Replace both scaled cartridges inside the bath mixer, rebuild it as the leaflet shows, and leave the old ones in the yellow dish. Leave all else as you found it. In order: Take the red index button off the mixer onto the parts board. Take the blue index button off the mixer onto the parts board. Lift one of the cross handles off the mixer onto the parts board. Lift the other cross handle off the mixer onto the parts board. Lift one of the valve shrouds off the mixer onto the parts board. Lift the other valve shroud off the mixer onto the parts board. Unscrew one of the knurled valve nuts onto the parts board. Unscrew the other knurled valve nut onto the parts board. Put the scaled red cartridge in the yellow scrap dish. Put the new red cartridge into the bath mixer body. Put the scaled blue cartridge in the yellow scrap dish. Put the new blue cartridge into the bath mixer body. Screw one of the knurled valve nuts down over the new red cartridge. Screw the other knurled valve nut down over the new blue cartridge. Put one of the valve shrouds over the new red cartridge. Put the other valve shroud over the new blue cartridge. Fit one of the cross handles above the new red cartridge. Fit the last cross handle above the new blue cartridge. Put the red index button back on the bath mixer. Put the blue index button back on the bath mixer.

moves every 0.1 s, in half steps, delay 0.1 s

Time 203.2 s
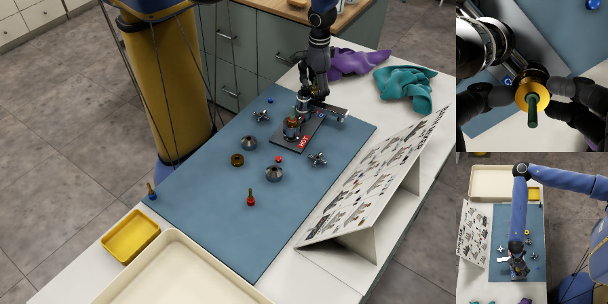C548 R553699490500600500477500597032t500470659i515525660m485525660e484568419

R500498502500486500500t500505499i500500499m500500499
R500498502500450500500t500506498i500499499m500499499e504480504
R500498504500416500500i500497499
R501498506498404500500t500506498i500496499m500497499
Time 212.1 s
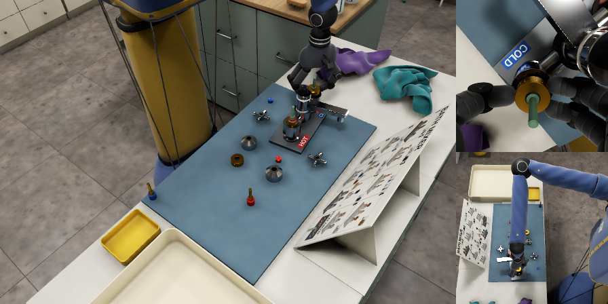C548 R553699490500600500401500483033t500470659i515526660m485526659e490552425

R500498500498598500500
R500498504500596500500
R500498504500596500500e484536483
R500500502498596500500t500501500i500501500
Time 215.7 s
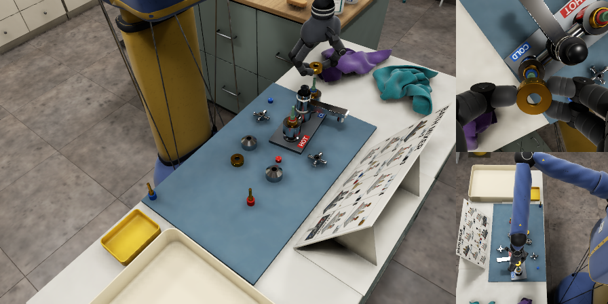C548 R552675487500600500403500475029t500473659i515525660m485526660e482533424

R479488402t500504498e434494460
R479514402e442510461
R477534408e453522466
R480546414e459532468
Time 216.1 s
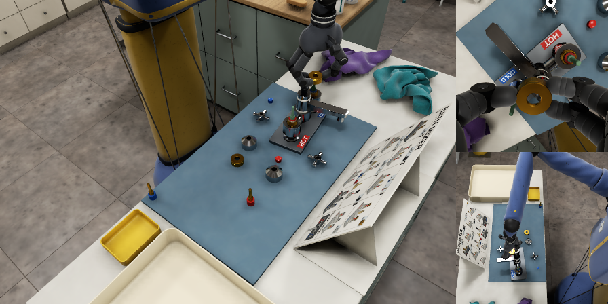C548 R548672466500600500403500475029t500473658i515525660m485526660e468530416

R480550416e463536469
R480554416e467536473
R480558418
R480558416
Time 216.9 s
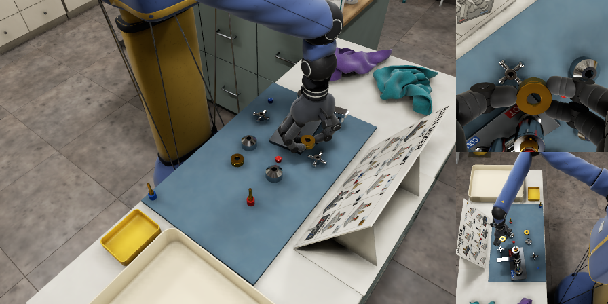C548 R540696427500600501403500475029t500473658i515525660m485526660e453549404

R482556419e468568481
R483550427e468566483
R482544437
R488532453
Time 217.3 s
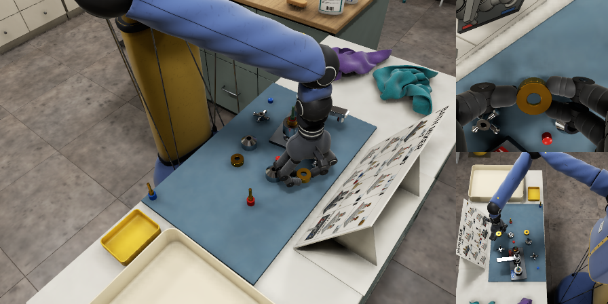C548 R537709409500600501403500475029t500473658i515525660m485526660e446562400

R493522471
R499508486
hold
hold
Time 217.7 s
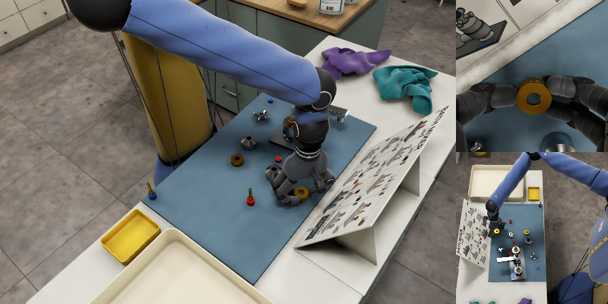C548 R535715401500600501403500475029t500473658i515525660m485526660e445566399

hold
R498498502
R500502502
R500506504
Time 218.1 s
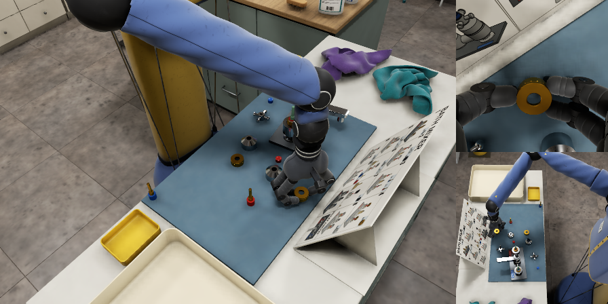C548 R535715401500600500403500475029t500473658i515525660m485526660e445566399

R500508504
R500508502
R500504502
R500502502
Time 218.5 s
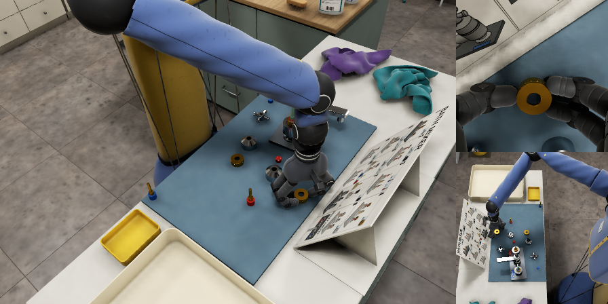C548 R535717401500600500403500475029t500473658i515525660m485526660e445567399

R500502504
R500502504
R500502502
R500504502
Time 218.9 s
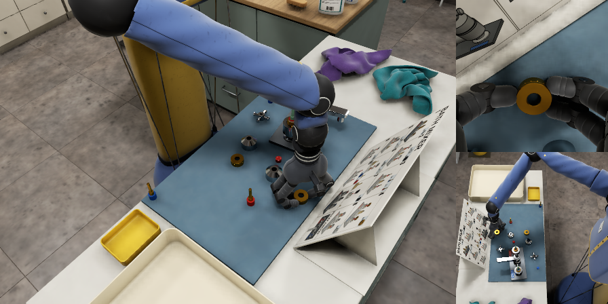C548 R535719401500600500403500475029t500473658i515525660m485526660e446568399

R500496502
hold
hold
hold
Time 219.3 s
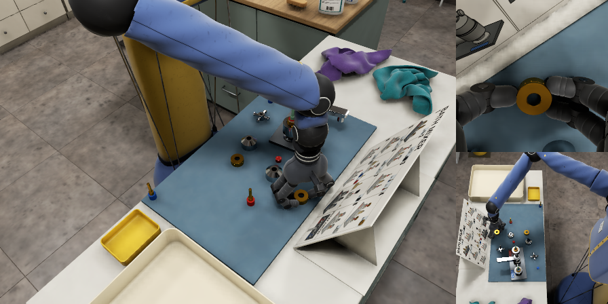C548 R535719401500600500403500475029t500473658i515525660m485526660e446568399

hold
hold
Rt500503499i500497499m500497499
Rt500501500i500499500m500499500
Rt500499500i500501500m500501500
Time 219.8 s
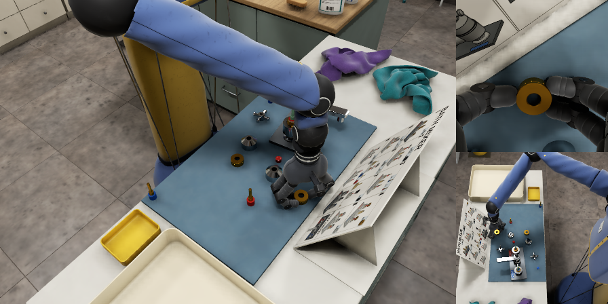C548 R535719401500600500403500475030t500473658i515525660m485526660e446568399

Rt500498500i500502500m500502500
Rt500497500i500504500m500504500
Rt500496500i500504500m500504500
Ri500504500
hold
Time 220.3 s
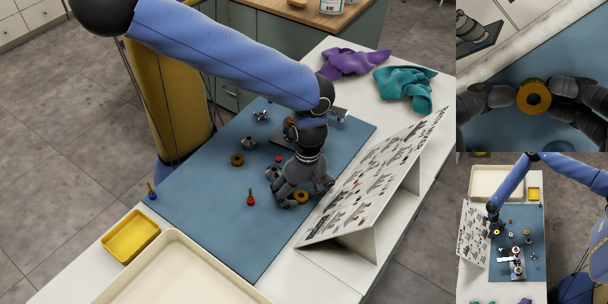C548 R535719401500600500403500475036t500470659i515528660m485529660e445568399

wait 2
R500494504
R500480504
R500462504500502500500t500506500i500496500m500496500
R499450514500508500500t500507500i500495500m500495500
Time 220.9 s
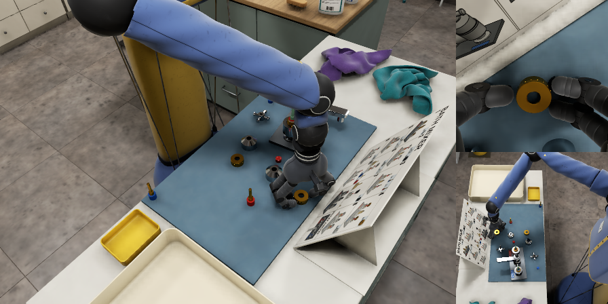C548 R535717401500600500403500475040t500468659i515531660m485531660e445567399

R499448528500516500500i500495500m500495500
R498450542500522500500i500495500m500495500
R501450556500524500500i500496500m500496500
R501450570500526502500t500498500i500500501m500500501
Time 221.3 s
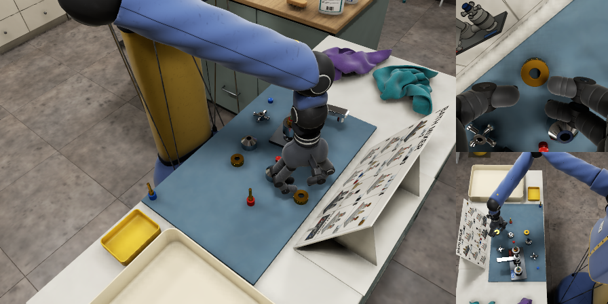C548 R535705408501600500401501488027t500475659i515525660m485525660e441561398

R500452580500530502500t500500499i500499499m500499499
R500452586500532502500t500501500i500499500m500499500e506482503
R500448588500532500500t500501499i500498499e511482505
R500448588502532500500t500502499i500497499m500497499e511484505
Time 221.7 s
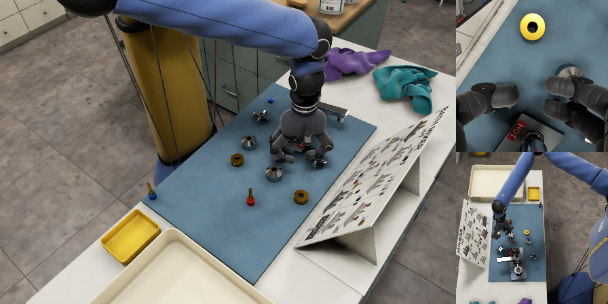C548 R534697422501600499400501508027t500474658i515523660m485524660e441558399

R500452586502532502500t500501500i500499500m500499500
R499458578502530502500t500502500i500499500m500498500
R501460572502526502500t500500501i500501501m500501501
R500464564500522502500
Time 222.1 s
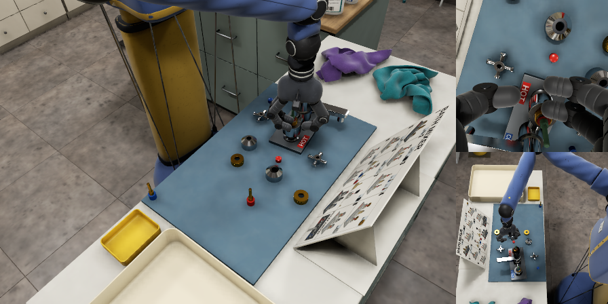C548 R534686440501600500405501531023t500476658i515522659m485522660e444554400

R499466558500520500500
R501470550500518500500
R500476542502516502500
R499482534502512502500
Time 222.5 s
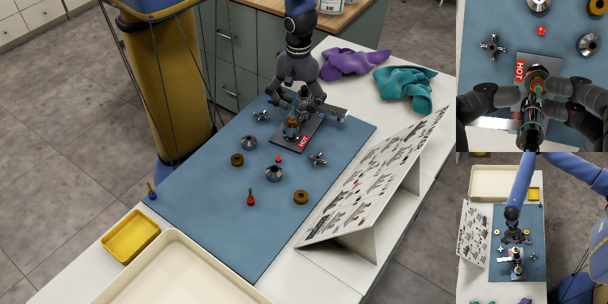C548 R533679452501600499411501546024t500476658i515522660m485522660e447552401

R500486526500508500500
R500490516500504500500
hold
hold
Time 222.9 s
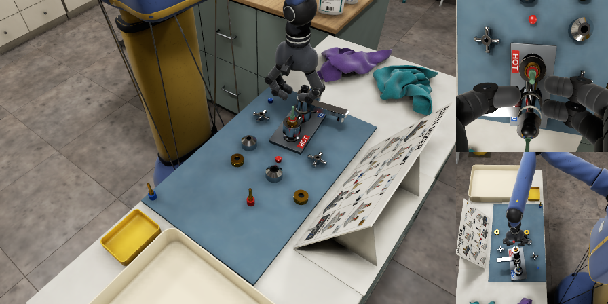C548 R533677458500600500415500552024t500476659i515522660m485523660e449551402

hold
R502520504e504512500
R502542504e512528501
R500558504e512542499
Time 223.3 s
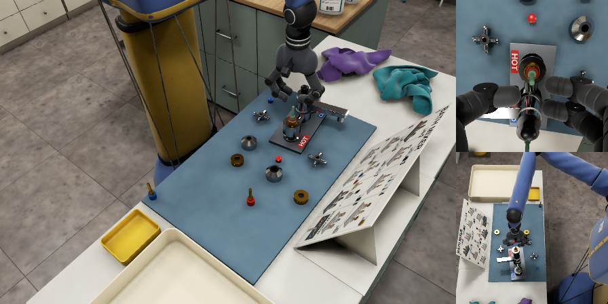C548 R533681458500600500414500552024t500476659i515522660m485523660e451553402

R500560502e510546499
R498558502500502500500e506544497
R500546502
R500534504
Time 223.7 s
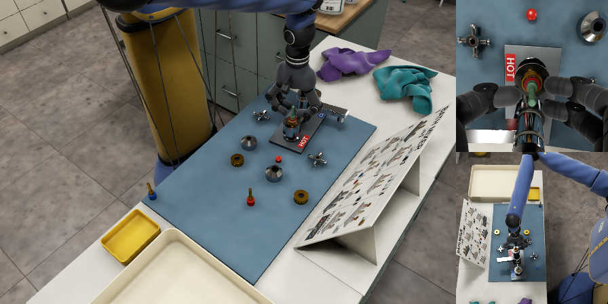C548 R533693458499600500415499552024t500476659i515522660m485523660e453560402

R500522504
R498510504
hold
R500496502
